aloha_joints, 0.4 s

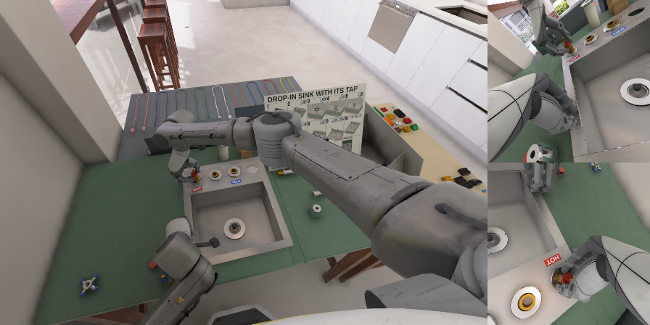R joints 73 5 -81 53 88 -68 -62, 656 71 893, 21 -36 -91, -46 78 -42, 23, tips 15 30 135, 26 68 136, 7 71 137, -11 43 71. L joints -2 16 -52 121 -26 -90 63, 411 104 870, 0 0 -100, -98 -22 0, 4, tips 17 -40 134, 25 -61 135, 6 -61 135, -11 -43 72. Torso joints 865. Base. Head -12 50. Camera 129 -15 1559, 63 -13 -77, -21 -98 0
[-0.043, 0.284, -0.915, 2.108, -0.447, -1.574, 1.098, 0.04, 0.017, -0.040, 0.134, 0.025, -0.061, 0.135, 0.006, -0.061, 0.135, -0.011, -0.043, 0.072, 1.269, 0.095, -1.417, 0.918, 1.540, -1.189, -1.089, 0.22, 0.015, 0.030, 0.135, 0.026, 0.068, 0.136, 0.007, 0.071, 0.137, -0.011, 0.043, 0.071, 0.865, 0.000, 0.000, 0.000, -0.210, 0.872]

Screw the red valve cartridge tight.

[-0.045, 0.286, -0.917, 2.098, -0.451, -1.565, 1.103, 0.05, 0.017, -0.039, 0.134, 0.025, -0.060, 0.135, 0.006, -0.061, 0.135, -0.011, -0.043, 0.072, 1.240, 0.139, -1.416, 0.993, 1.392, -1.098, -0.392, 0.07, 0.016, 0.044, 0.131, 0.024, 0.061, 0.134, 0.007, 0.062, 0.132, -0.011, 0.044, 0.066, 0.864, 0.000, 0.000, 0.000, -0.212, 0.870]
